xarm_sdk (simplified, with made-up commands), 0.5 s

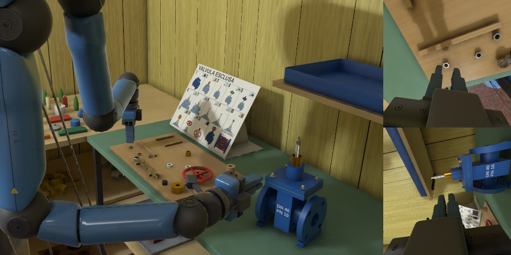R 521 -16 1001, 68 73 0, 0 0 -100, 7. L 130 620 834, 0 0 -100, 6 -100 0, 21. Base. Camera 373 -938 1497, 0 93 -37, 100 1 2
right.set_servo_cartesian([520.7, -16.0, 1001.5, -89.9, -0.2, -42.9])
right.set_gripper_position(63)
left.set_servo_cartesian([129.7, 619.7, 833.6, -179.9, -0.1, 3.2])
left.set_gripper_position(190)
base.move(0.0, 0.0, 0.0)

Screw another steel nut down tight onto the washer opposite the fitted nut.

right.set_servo_cartesian([520.8, -15.9, 1001.5, -89.9, -0.2, -42.9])
right.set_gripper_position(77)
left.set_servo_cartesian([130.4, 622.3, 807.5, -179.9, -0.1, 4.6])
